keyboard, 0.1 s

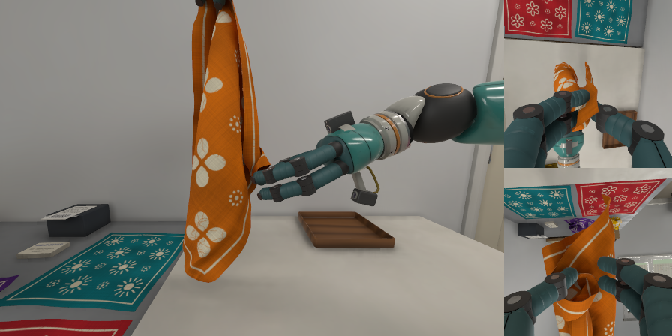R 19 51 241, -93 37 0, 0 0 -100, 21, tips 0 -20 146, 12 18 147, -12 18 146. L -50 -181 249, -14 97 22, 2 -22 98, 0, tips 0 4 143, 12 -6 145, -12 -6 145. Base. Head 0 8. Camera 1084, 0 14 99, 100 0 0

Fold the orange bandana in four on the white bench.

R> d1 z6
